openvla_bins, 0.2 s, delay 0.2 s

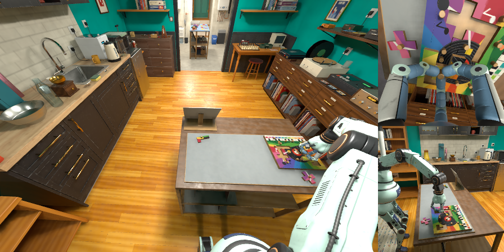R 709 174 759, -1 70 72, 30 -69 66, 7, tips 0 -12 132, 10 5 132, -10 5 132. Base. Camera 1563, 0 -70 -72

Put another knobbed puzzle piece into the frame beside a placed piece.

128 128 128 128 128 128 0 128 128 128 128 128 128 128 128 128 129 109 128
